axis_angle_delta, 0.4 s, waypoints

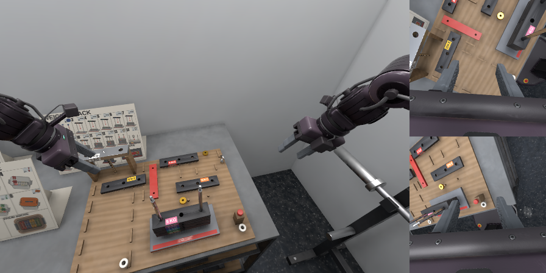R 468 -295 355, 21 32 -92, -15 -92 -36, 58. L 469 288 360, 21 -31 -93, -86 -50 -2, 58. Base. Camera 137 -8 761, 71 -5 -70, -7 -100 0

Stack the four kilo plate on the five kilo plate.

right position: 0.0 0.0 0.0; rotation: -0.95 0.29 0.14 0.1
left position: 0.0 0.0 0.0; rotation: -0.95 -0.27 0.17 0.1
base: 0.0 -0.9 -4.7
